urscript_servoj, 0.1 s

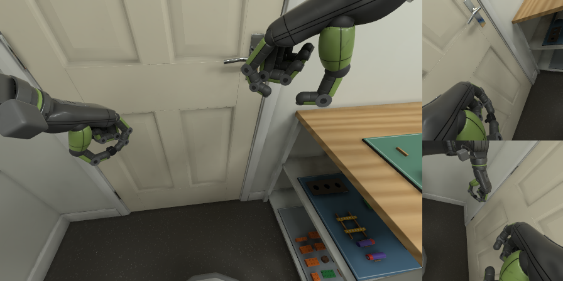R joints 135 55 -79 116 126 -82 19, 299 -131 1080, 0 0 -100, 57 82 0, 18, tips 17 24 106, 17 70 108, 7 44 74, -10 40 66, -21 39 59. L joints 85 55 -46 131 91 -93 39, 360 158 945, -1 0 -100, -81 58 1, 4, tips 18 -33 106, 19 -59 108, 6 -45 62, -10 -43 56, -22 -42 51. Torso joints 228. Base. Head -7 43. Camera 104 -10 1202, 72 -9 -68, -12 -99 0
servoj([2.3632, 0.9661, -1.3805, 2.0284, 2.2078, -1.4325, 0.3298]) # right
rq_move(208) # right
set_thumb([0.017, 0.024, 0.106]) # right
set_index([0.017, 0.070, 0.108]) # right
set_middle([0.007, 0.044, 0.074]) # right
set_ring([-0.010, 0.040, 0.066]) # right
set_little([-0.021, 0.039, 0.059]) # right
servoj([1.4807, 0.9657, -0.8007, 2.2903, 1.5854, -1.6305, 0.6757]) # left
rq_move(244) # left
set_thumb([0.018, -0.033, 0.106]) # left
set_index([0.019, -0.059, 0.108]) # left
set_middle([0.006, -0.045, 0.062]) # left
set_ring([-0.010, -0.043, 0.056]) # left
set_little([-0.022, -0.042, 0.051]) # left
set_torso([0.228])
set_base([0.000, 0.000, 0.0000])
set_head([-0.1225, 0.7517])

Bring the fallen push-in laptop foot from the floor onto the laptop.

servoj([2.3620, 0.9660, -1.3811, 2.0273, 2.2067, -1.4322, 0.3285]) # right
set_ring([-0.010, 0.040, 0.065]) # right
servoj([1.4804, 0.9647, -0.8014, 2.2887, 1.5840, -1.6303, 0.6747]) # left
rq_move(255) # left
set_thumb([0.018, -0.037, 0.104]) # left
set_index([0.019, -0.052, 0.105]) # left
set_ring([-0.010, -0.044, 0.055]) # left
set_little([-0.021, -0.042, 0.051]) # left
set_base([-0.061, -0.009, -0.0018])
